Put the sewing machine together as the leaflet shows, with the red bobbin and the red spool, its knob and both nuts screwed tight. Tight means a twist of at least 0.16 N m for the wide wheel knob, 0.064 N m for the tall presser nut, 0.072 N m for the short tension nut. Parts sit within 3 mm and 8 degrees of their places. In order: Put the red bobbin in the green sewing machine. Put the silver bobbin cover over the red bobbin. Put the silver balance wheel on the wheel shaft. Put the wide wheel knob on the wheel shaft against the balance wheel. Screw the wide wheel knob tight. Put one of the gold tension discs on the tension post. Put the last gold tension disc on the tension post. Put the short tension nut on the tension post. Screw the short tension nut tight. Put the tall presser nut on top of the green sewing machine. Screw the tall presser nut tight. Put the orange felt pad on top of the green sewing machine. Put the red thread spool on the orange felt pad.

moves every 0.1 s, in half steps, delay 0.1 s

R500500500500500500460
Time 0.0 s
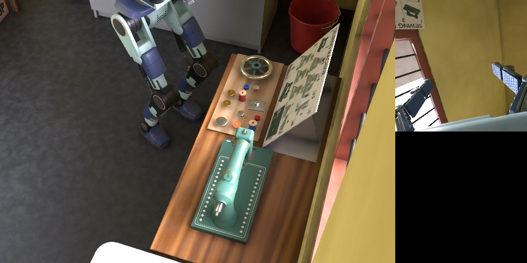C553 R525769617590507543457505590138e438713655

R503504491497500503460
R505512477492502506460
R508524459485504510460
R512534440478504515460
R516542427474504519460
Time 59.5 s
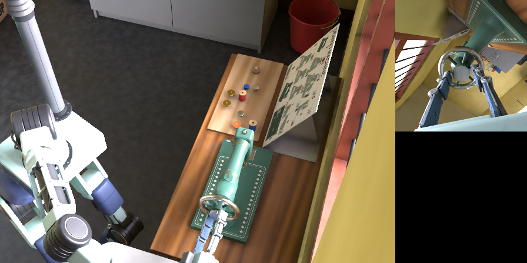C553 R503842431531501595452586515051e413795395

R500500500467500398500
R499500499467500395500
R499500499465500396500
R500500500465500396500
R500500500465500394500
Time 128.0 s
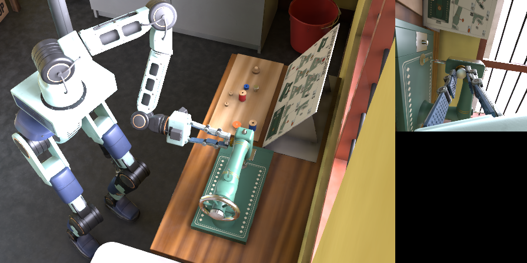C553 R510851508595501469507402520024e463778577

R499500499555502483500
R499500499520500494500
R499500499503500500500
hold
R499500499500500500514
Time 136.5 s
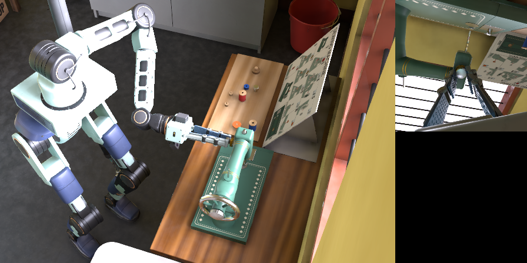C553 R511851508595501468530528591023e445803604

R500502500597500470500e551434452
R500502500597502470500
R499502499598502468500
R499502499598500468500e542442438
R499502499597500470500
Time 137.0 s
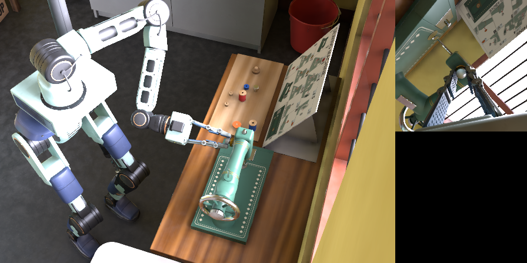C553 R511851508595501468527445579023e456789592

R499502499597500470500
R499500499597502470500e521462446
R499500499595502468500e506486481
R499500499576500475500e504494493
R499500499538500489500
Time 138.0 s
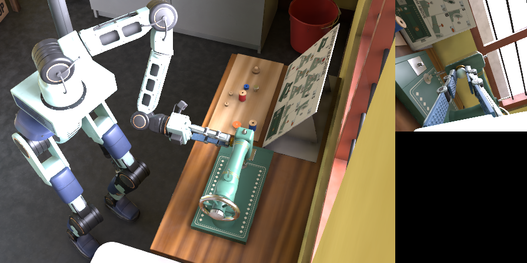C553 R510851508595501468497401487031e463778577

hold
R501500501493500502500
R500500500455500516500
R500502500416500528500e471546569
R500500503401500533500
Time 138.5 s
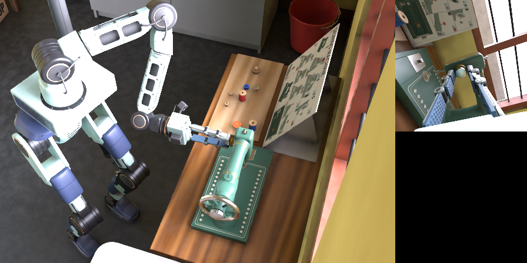C553 R511851508595501468501400501034e462780580

R500500503395500536500e455558578
R500498500394500535500
R500498500394500535500e446570567
R499500501395500533500
R499502501395500533500e441574552
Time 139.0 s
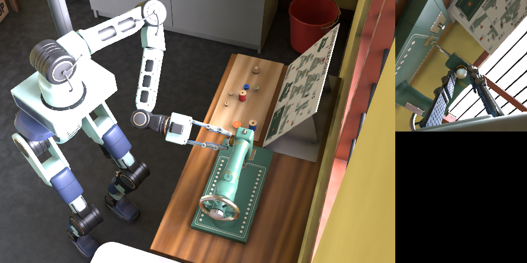C553 R511851508595501469528450582034e450797599

R500502500395500533500e435578549
R500500500398500533500
R499500501398502533500
R499500501398502533500e455542519
R500500500417500527500e487512505
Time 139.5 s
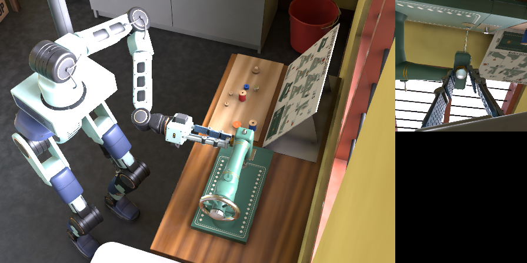C553 R511851508595501468525557578034e431819611

R500502500440500520500e496506499
R500502500469500510500
hold
R500500500
R500500500500500500479
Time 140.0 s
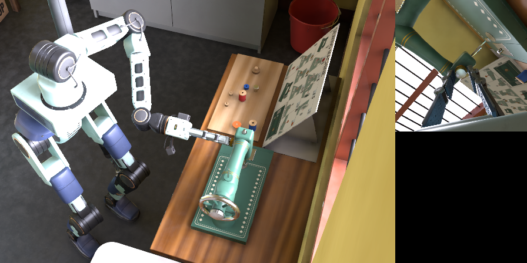C553 R511851508595501468516584551034e430820611

hold
hold
hold
hold
hold
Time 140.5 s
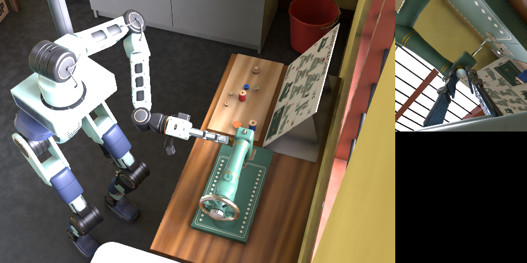C553 R511851508595501468516584551024e430820611

R500502500507500498500
R500502500542500487500
R500502500578500475500
R500502500595500468500e561428472
R500502500597500470500
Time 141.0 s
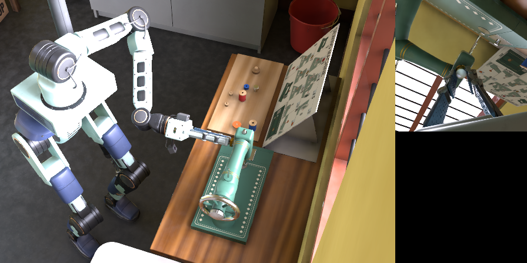C553 R511851508595501468526556579023e440809608

R500502500599500470500
R500502500599500470500e556426451
R500502500598502468500
R500502500597502470500e543438445
R500502500597500470500
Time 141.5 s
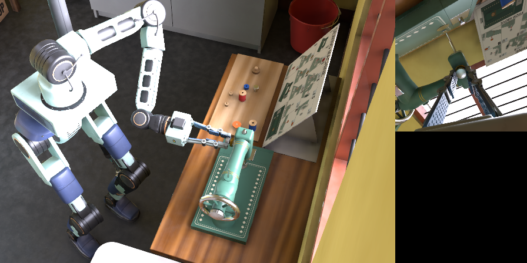C553 R511851508595500468531473591023e452794597

R499502499598500468500
R499502499595500468500e537448428
R499500499597500470500e528456435
R500500497598500468500e516474463
R501500499590502471500e502492489
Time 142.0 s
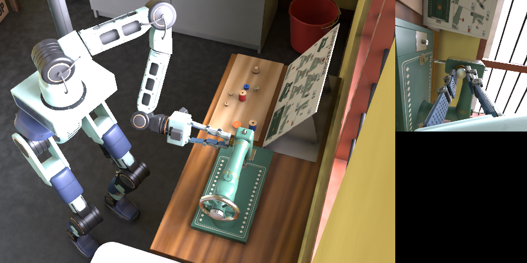C553 R511851508595501469510405530023e462780579

R500500500555502483500
R499500499518500495500
R499500499503500500500
hold
R499500499500500500514
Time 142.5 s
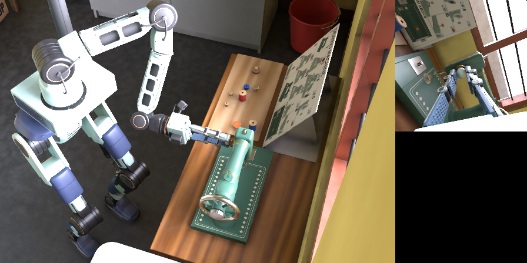C553 R511851508595501469497401488023e463778577

R499500499500500500510
R500500500
hold
R501500501492500503500
R500500500455500516500e486522536
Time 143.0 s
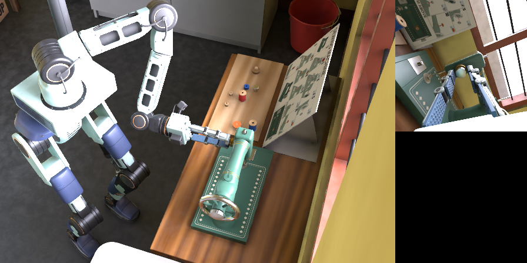C553 R511851508595501469497401488034e463778577

R500500500417500527500
R500500503401500533500e460556581
R501500501395500536500
R500500500394500535500
R499500499395500533500e449566567
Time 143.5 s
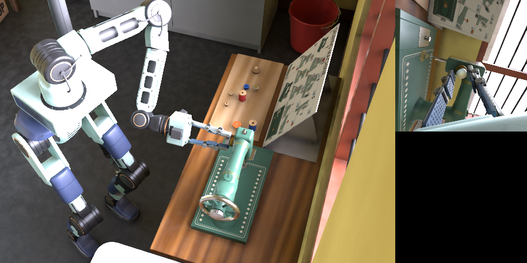C553 R511851508595502469519419556034e455789592

R499500501395500533500
R500500503396500535500e437572556
R500502500396502535500
R499500501396500532500
R499500501394500535500
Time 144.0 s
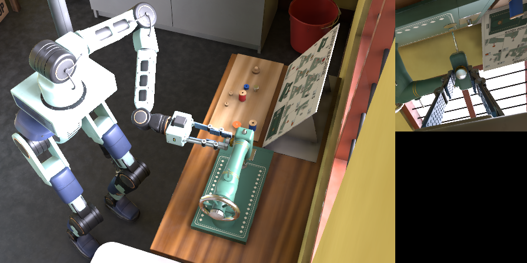C553 R511851508595502469531510595034e440809607

R500500500398500533500e455548519
R500498500419500525500e485516505
R500502500443500518500e496504502
R500502500469500510500
hold
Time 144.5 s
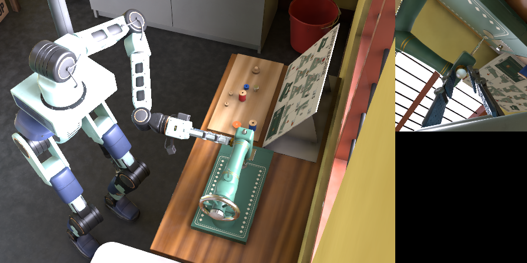C553 R511851508595501468517584552034e431820611

R500500500
R500500500500500500479
hold
hold
hold
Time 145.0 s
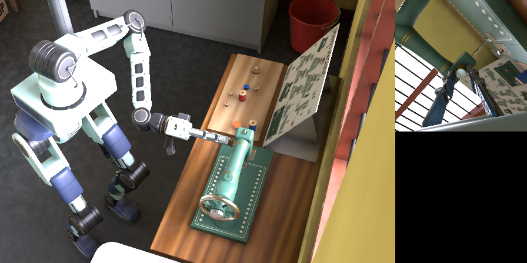C553 R511851508595501468516585550027e430820611

hold
hold
R500502500507500498500
R500502500542500487500
R500502500578500475500e550440484
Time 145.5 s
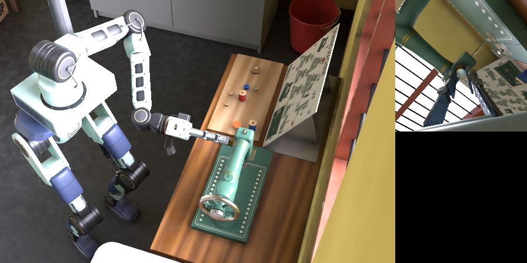C553 R511851508595501468517584552024e431819611

R500502500595500468500
R500502500597500470500
R500500500598502468500e558422458
R500500500599502470500
R500500500598500468500e549434450
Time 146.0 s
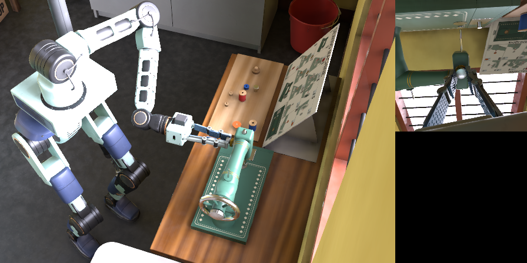C553 R511851508595501468532501595024e449797600

R500500500595500468500
R499500499597500467500
R499500499598500468500
R499500499598502468500e534444431
R499500499598502468500e526456437
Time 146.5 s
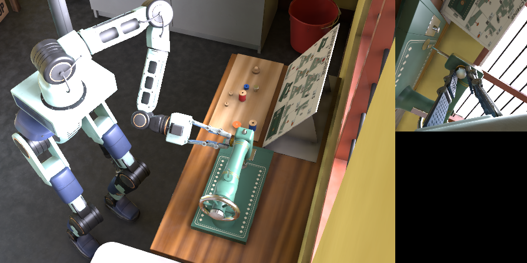C553 R511851508595501469519419555024e461782582

R499500499598500468500e514478464
R499500499591500470500e507490484
R499500499556500481500
Re501498499
R499500499503502500500
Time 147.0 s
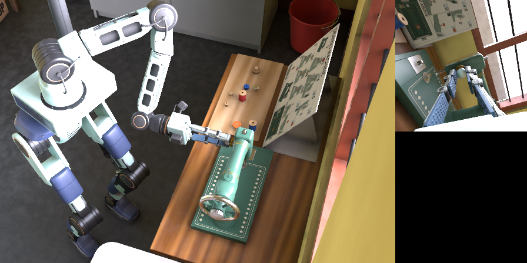C553 R511851508595500469497401488024e463778577

hold
hold
R499500499500500500514
R499500499500500500510
hold
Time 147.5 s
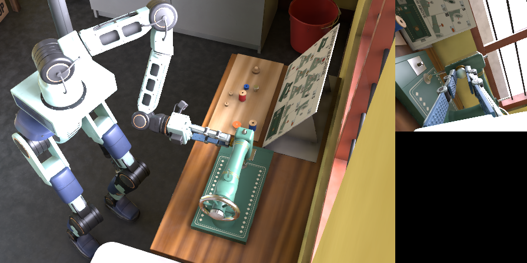C553 R511851508595500468496401487031e463778577

hold
R501500501492500503500
R501500501455500516500
R500502500418500530500e471542566
R500500500396500535500
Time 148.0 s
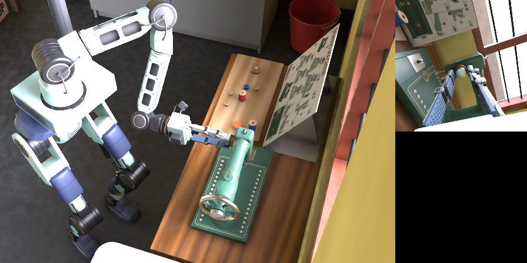C553 R511851508595501468501400501034e462780580

R499500501394500535500e456564577
R500500500396500535500
R500498500402500532500e450566563
R500498500430500522500
R500500503458500513500
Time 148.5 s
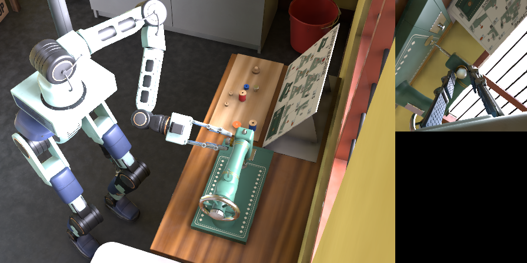C553 R511851508595501469527448581034e450796599

R500502500485502505500
hold
R499500501500500500500
R499500501500500500479
R500500500
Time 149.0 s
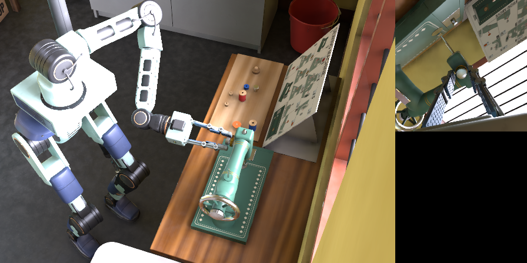C553 R511851508595501468530466589034e447800602

hold
hold
hold
hold
R500500500506500497500
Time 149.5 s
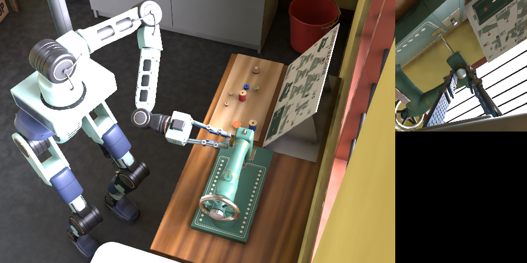C553 R511851508595501468530466589024e447800602

R500500500532500489500
R500500500560500480500
R501500499574500476500e537454458
R501500499578500475500
R501500499576500475500
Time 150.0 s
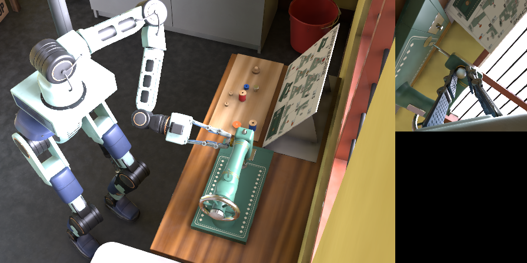C553 R511851508595501469522427565024e455790593

R501500499571502476500
R501500499546502486500e516474468
R501500499520500494500
hold
hold
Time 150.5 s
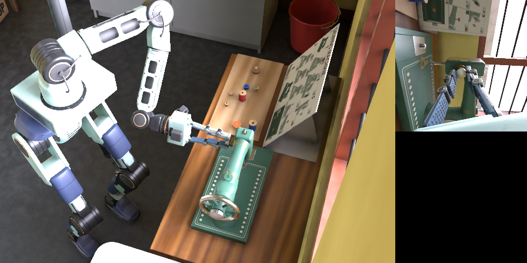C553 R511851508595501468510405529024e459784586

R500500500515500495500
R500500500527500492500
R501500499520500494500
hold
hold
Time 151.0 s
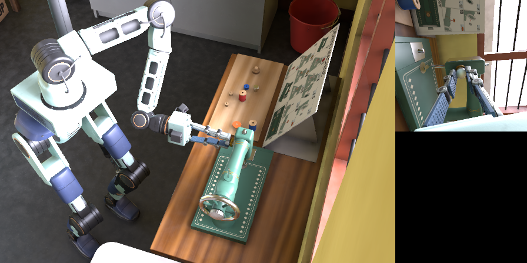C553 R511851508595501468507402517024e460782583

R500500500500500500514
R500500500500500500510
hold
hold
hold
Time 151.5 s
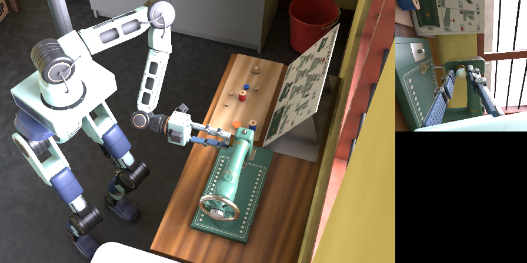C553 R511851508595501468507402517034e460782583

hold
R485500505
R469500512503502500497
R471502525509506505500
R486504536514512508500
R503504544522518512500e464412521
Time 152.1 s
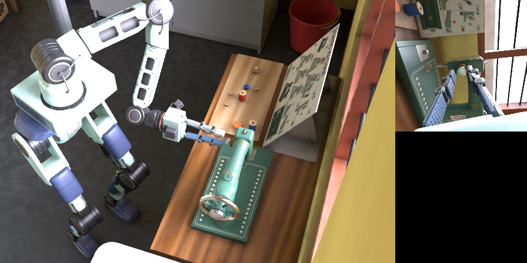C553 R506851512594505465509401512031e459779585

R520504546526520513500e459396511
R526506549527520515500e458394501
R527506550526520516500
R527506550527520517500
R526506549529522516500
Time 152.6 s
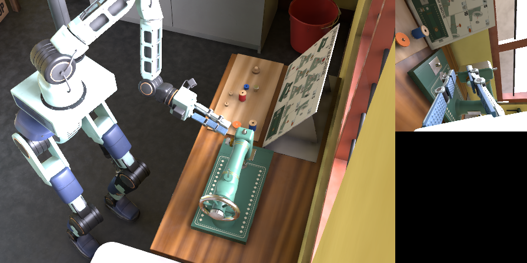C553 R511852525584525452521403487031e449754587

R524506547527522515500
R524506547526520516500e468450487
R526506549529520516500e473458488
R524504550529520516500
R526506551527520515500
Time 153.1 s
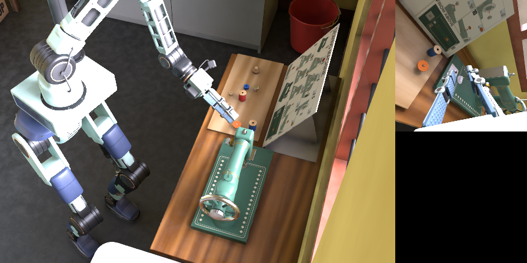C553 R518854538568549446529414458031e440738583

R527506550527520515500
R526506549527520515500
R526506549527520515500
R524506550529520516500
R524506547527520515500
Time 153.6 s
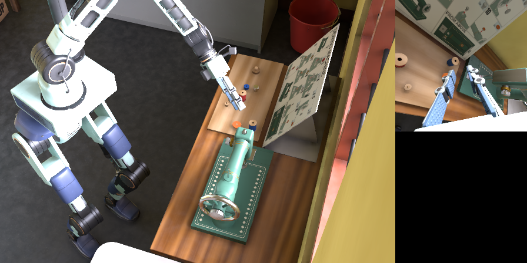C553 R525856551550571450528432432031e440734577

R524504547527520515500
R526506551529520516500
R526506549527520515500
R523508549527520515500
R523506549527520515500
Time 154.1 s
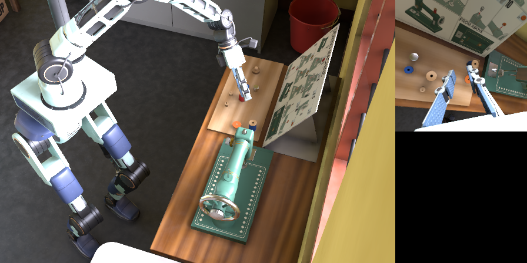C553 R532857565530588462521455413031e449738565

R526504549527520515500
R526506549527520515500
R524506550527518515500
R524506550527520515500
R526506549527520515500
